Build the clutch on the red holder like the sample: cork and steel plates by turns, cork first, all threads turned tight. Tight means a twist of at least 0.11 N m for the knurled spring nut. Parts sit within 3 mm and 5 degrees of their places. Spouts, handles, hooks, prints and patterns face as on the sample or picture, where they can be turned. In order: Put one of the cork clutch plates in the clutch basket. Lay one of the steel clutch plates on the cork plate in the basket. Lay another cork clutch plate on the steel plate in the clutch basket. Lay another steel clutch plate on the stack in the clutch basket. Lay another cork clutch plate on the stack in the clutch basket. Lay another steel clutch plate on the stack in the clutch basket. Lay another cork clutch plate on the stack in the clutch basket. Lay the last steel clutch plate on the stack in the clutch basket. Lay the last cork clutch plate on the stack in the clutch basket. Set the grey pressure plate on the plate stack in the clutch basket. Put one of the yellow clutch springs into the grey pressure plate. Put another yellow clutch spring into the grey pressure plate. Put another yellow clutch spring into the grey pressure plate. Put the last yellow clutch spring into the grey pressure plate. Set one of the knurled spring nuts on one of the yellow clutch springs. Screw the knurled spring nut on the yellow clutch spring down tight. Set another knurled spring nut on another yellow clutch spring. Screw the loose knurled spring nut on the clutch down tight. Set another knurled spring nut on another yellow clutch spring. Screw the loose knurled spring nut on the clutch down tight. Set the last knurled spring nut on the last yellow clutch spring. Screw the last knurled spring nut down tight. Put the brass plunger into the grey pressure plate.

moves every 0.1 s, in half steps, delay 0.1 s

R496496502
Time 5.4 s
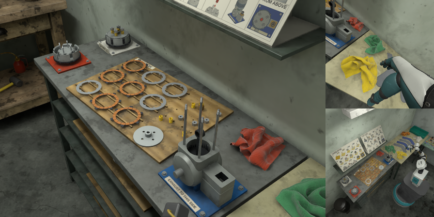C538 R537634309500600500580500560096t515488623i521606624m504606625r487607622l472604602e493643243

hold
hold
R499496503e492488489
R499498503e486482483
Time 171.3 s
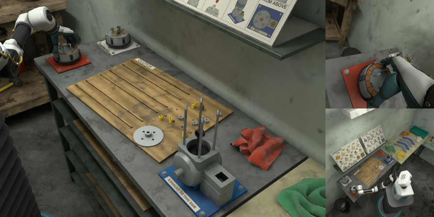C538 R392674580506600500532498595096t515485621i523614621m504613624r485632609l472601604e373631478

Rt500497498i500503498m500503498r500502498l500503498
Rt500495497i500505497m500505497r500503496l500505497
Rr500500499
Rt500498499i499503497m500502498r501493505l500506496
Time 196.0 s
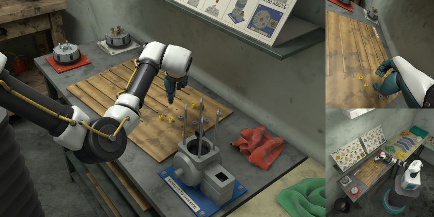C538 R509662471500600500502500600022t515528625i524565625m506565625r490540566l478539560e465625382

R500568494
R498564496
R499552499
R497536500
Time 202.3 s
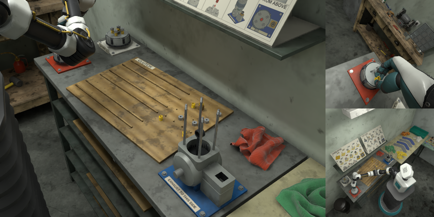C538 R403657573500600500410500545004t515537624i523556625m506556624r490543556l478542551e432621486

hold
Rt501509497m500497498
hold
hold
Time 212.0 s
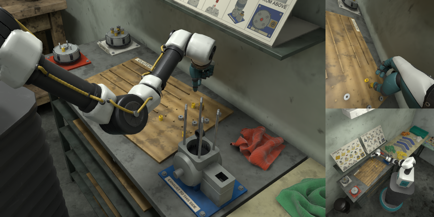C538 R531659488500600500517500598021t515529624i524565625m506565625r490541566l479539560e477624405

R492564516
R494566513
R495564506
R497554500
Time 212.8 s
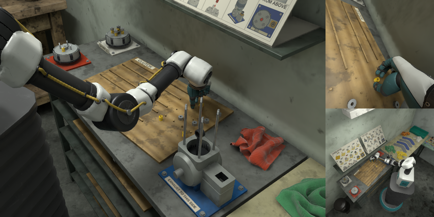C538 R530680491500600500516500599021t515529624i524565625m506565625r490541566l479539560e472627411

hold
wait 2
Rt500504500i500496500m500495500
hold
Rt500504500m500495500
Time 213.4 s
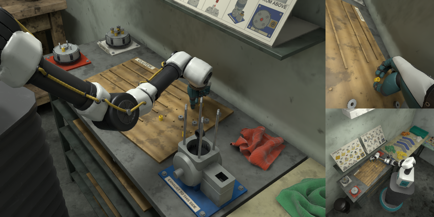C538 R530681492500600500516500599018t515530624i524563625m506563625r490541566l479539560e471627412

Rt500504500i500496500m500495500
Ri500496500m500496500
Rt500504500
Rt500502500
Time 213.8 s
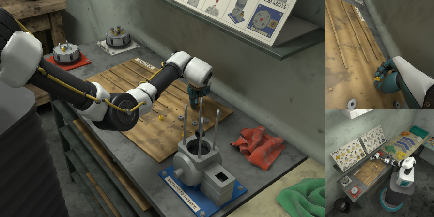C538 R530681491500600500516500599009t515534624i524558625m506557626r490541566l479539560e471627412

Rt500503499m500498499r500500499l500500499
Rt500505498i499499499m500497498r500500497l500500497
Rt500503499
Rt500504499i499498500m500496499r500500497
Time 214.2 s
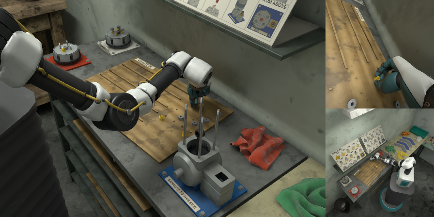C538 R530681491500600500516500599006t516536624i523558625m506556625r490541564l479539557e471627412

Rt500505499i500497500r500500497l500500498
Rt500507498m500496499l501501498
Ri500497499r500500497l501501498
Rt500507498i499497499m500495498r500500497l501501498
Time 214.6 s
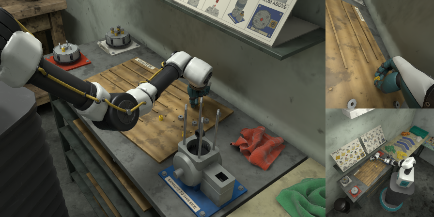C538 R530681491500600500516500599005t516536624i524557625m506556625r490540561l479540555e471627412

R496492499t500508498i499496499l500500498
R496470499r500501497l500500498
R493444502l500500498
R476424516l500501498
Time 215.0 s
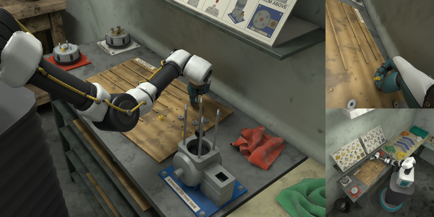C538 R530677492500600500516500599005t516537624i523557625m506555625r491541558l479540553e472627411

R452418533500502500500r499501499
R435420547500506500500t500509497
R427428554500506500500i499496498r499501499l500501499
R420452559500506500500t500510496m500494497r500501499
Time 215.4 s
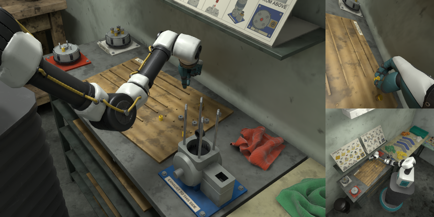C538 R521662499500600500519500598004t515537624i523557625m506555625r490542557l478541551e469628413

R416472563500508500500t500510497
R422488560
R432494550500506500500
R451496534
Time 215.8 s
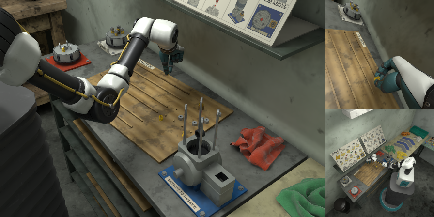C538 R505657512500600500523500597004t515537624i523557625m507555625r490543556l478542551e458631424

R468498520500502500500
R484496510
hold
hold
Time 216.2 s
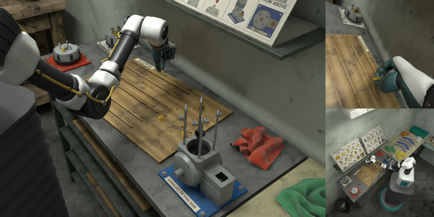C538 R499657516500600500525500597004t515537624i523557625m507555625r490543556l478542551e451631429

hold
B501502503
B502507513
B505514527
B507521542
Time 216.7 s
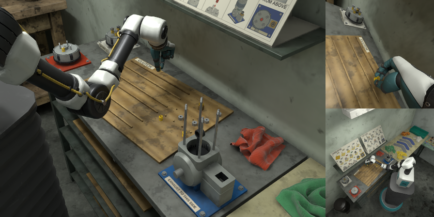C538 R496657519500600500523500597004t515537624i523557625m507555625r490543556l478542551e448631434

B509528555
B510533565
B511537572
B512539576
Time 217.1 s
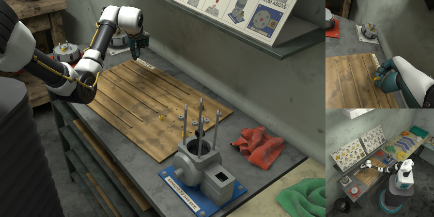C538 R470657541500600500509500600004t515537624i523557625m507555625r490543556l478542551e436631449

B512540578
B511538575
B510536570
B509531560
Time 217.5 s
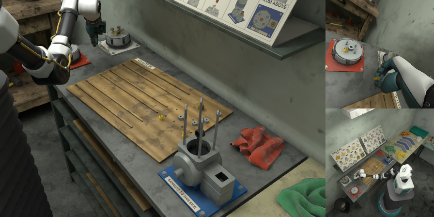C538 R424657569500600500487500599004t515537624i523557625m507555625r490543556l478542551e412631470

B508526551
B506519538
B504511523
hold
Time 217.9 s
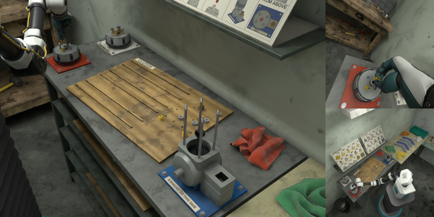C538 R389657580500600500472500596004t515537624i523557625m507555625r490543556l478542551e393631482

hold
hold
hold
hold
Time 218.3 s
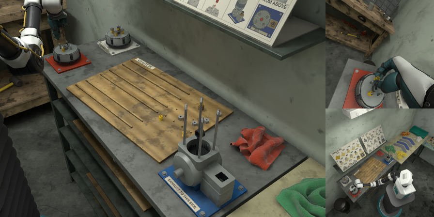C538 R387657581500600500471500596004t515537624i523557625m507555625r490543556l478542551e391631483

hold
hold
hold
hold
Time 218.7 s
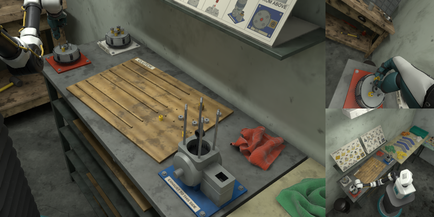C538 R386657582500600500471500596004t515537624i523557625m507555625r490543556l478542551e390631483

R505504496500502500500
R508512497
R506516498500502500500
R501514497
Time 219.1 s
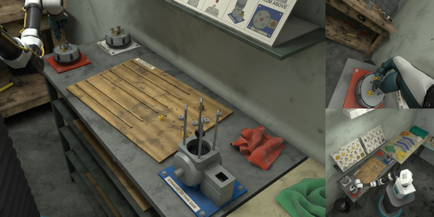C538 R387659581500600500472500596004t515537624i523557625m507555625r490543556l478542551e391631482

R497512497
R497514497
R497520497
R499526498
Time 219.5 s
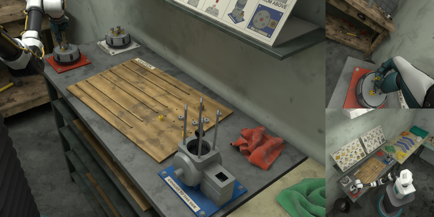C538 R388662581500600500472500596004t515537624i523557625m507555625r490543556l478542551e391632482

R499522498
R499514498
hold
hold
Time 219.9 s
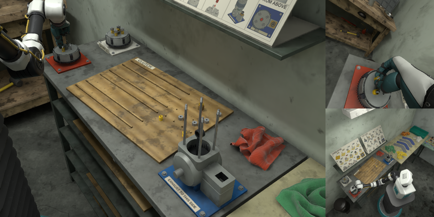C538 R388667581500600500472500596004t515537624i523557625m507555625r490543556l478542551e391633481

hold
Rt501505499i500498500m499497499
Rt500501500i500499500m500499500
Rt500498500i500502500m500502500
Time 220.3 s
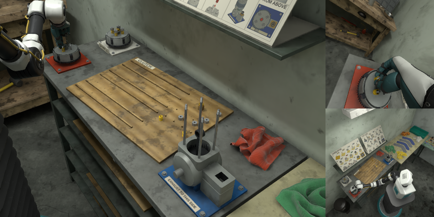C538 R388667581500600500472500596005t516536625i524557625m506556626r490543556l478542551e391633481

Rt500496500i500504500m501504500
Rt500495500i500507500m500508500r500499502l500499501
Rt500495500i500506500m500508500r500497503l501498505
Rt500497500i500503500m500504500r500498506l500498504
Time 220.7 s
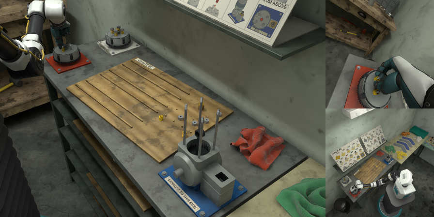C538 R388667581500600500472500596015t516532625i524562625m507561626r490542557l478541551e391633481

Rm500501500r500499504l501498504
Ri500499500r500500503l500499504
Rr500500502l501500504
Rr500500502
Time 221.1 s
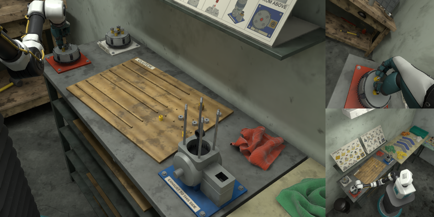C538 R388667581500600500472500596019t515530624i524563625m507564626r490540562l478539557e391633481

Rr500500502
R497492497r500500502l500500501
R497482497r500500502
R497470499r500500502
R499460498
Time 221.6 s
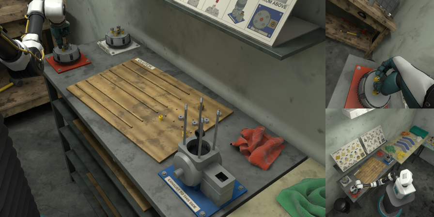C538 R387666581500600500472500596019t515530624i523563625m507564626r490540565l479539559e391633481

R499462498
R499470498
R499482498
R499490496
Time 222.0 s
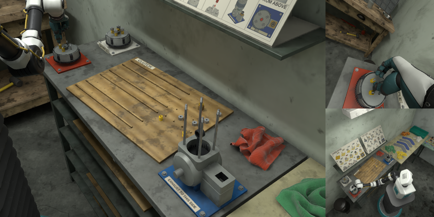C538 R388659581500600500472500596019t515530624i523563625m507564626r490540566l479539559e391632482

hold
hold
R497496499
R502496495500504500500t500498500i500502500m500502500
R512496485500512500500
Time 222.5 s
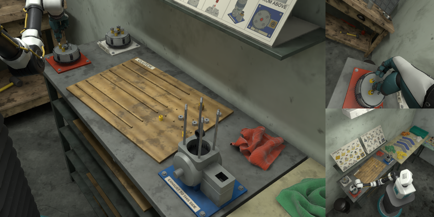C538 R388659581500600500472500596019t515530624i523563625m507564626r490540566l479539559e391632482

R519498476500518500500
R523496473500520500500
R519496476500518500500
R513496483500512500500
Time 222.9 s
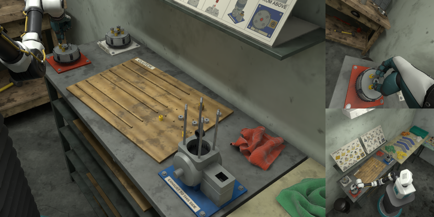C538 R392659577500600500484500599022t515528625i524565625m507566626r490540566l479539559e393635477

R505498490500506500500
R501496496
R499496496499502498500
hold
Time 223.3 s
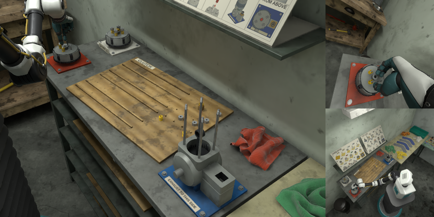C538 R393659576499600500488500599022t515528625i524565625m507566626r490540566l479539559e394635476

hold
hold
B500500497
B499498490
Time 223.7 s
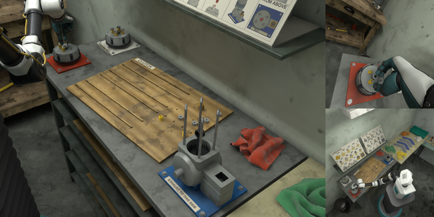C538 R393659575500600500489500599022t515528625i524565625m507566626r490540566l479539559e393635476

B497496479
B495494467
B493493455
B492491445
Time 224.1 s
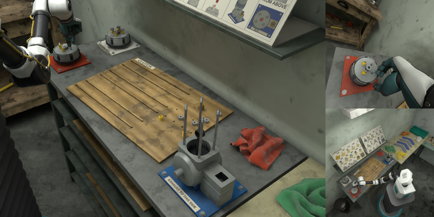C538 R409659569500600500498500600022t515528625i524565625m507566626r490540566l479539559e401635470

B490490437
B489489430
B488488423
B488488420
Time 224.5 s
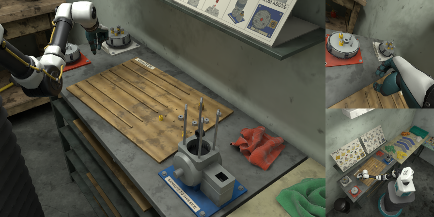C538 R437659552500600500515500599022t515528625i524565625m507566626r490540566l479539559e410635458

R497496500 B488488418
B488488418
B488487419
B488487422
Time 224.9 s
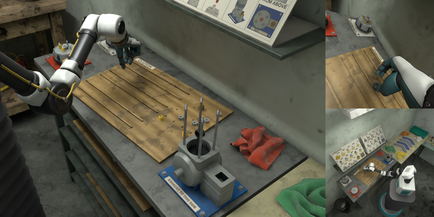C538 R470659521500600500538500593022t515528625i524565625m507566626r490540566l479539559e422635437

B489488427
B490490433
B491491441
B492492451
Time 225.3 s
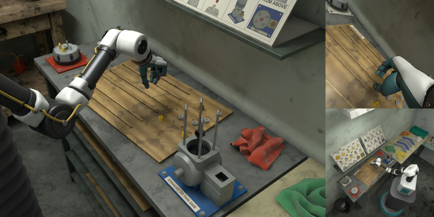C538 R493659489500600500556500583022t515528625i524565625m507566626r490540566l479539559e429635416

B494494462
B496496473
B498498484
hold
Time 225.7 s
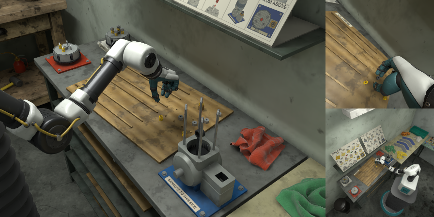C538 R502659471500600500564500577022t515528625i524565625m507566626r490540566l479539559e430635403

hold
hold
hold
hold
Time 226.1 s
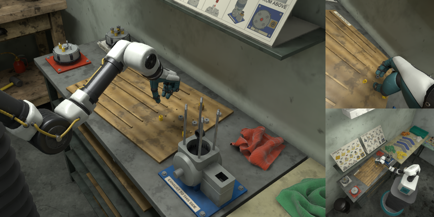C538 R502659471500600500564500577022t515528625i524565625m507566626r490540566l479539559e430635402

R494520504
R491544511500498500500
R487566514
R491568511501498498500
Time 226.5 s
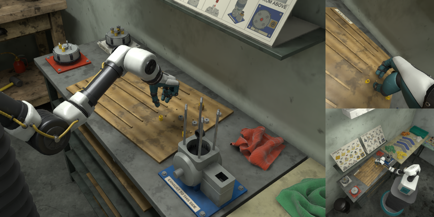C538 R501665472500600500564500577022t515528625i524565625m507566626r490540566l479539559e429636402

R493564506
R497552501
R498536499
R496524498
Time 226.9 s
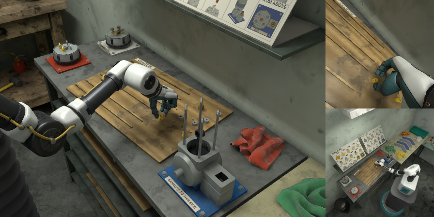C538 R500679473500600500563500578022t515528625i524565625m507566626r490540566l479539559e426638402

hold
hold
R497496501
hold
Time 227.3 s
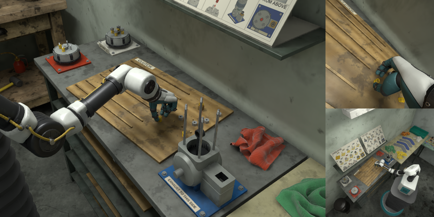C538 R500680473500600500563500578023t515528625i524565625m507566626r490540566l479539559e425638402

hold
Rt500502500m500498500
Rt500506500i500496500m500494500
hold
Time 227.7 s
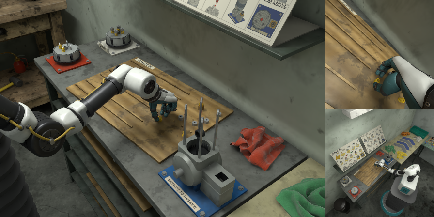C538 R500681473500600500563500578021t515528625i524565625m507565626r490540566l479539559e425638402

Rt500505500i500496500m500494500
Rt500505500i500496500m500495500
R498498499t500499500i500496501
Ri500496500m499499499
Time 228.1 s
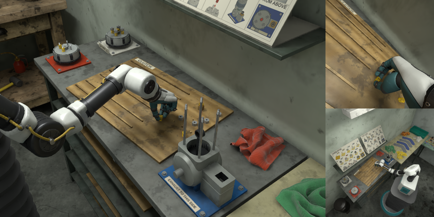C538 R500681473500600500563500578009t516534625i524559626m507558626r490540566l479539559e425638402

Rt500504499i500500499m499498499
Rt500510497i500498498m499496498r500500498l500500498
Rt500508498i500500499r500500497
Rl501500497
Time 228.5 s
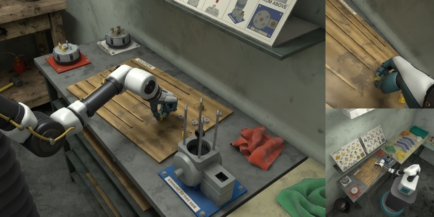C538 R500681473500600500563500578006t516536624i524558624m506556625r490540565l478539558e425638402

Rt500505499i499498500m500496499r500500497
Rt500506498m500495498r500500497l501501498
Rt500507498i499497499l500500498
R497478501r500500497l500500498
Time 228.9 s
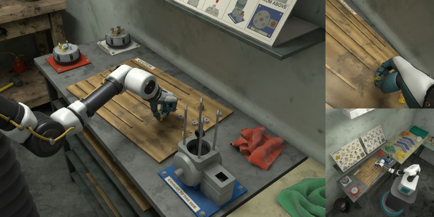C538 R500681473500600500563500577005t516537624i523558625m506556625r490540561l479540556e425638402

R497450501l500500498
R491420509500504500500t500508498r500501497l500501498
R484400521500510500500l500501498
R477404536500516500500i500497499m500495498l500501498
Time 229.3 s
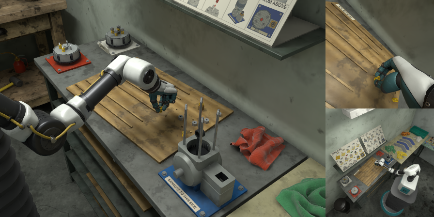C538 R500670474500600500565500576005t516537624i523557625m506556625r490540558l479540553e426637403

R474426543500520500500t500509497r499501499
R475456541499520502500t500510497i499496499m500494498l500501499
R480480530499516502500i499496499m500494497r500501499
R485494517500510500500r500501499
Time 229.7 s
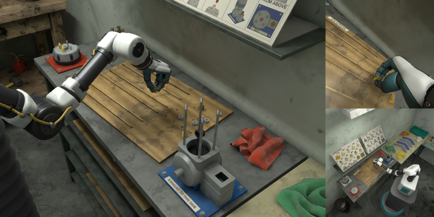C538 R495657482500600500574500567004t516537624i523557625m506556625r490541557l478541551e423634414

hold
hold
hold
hold
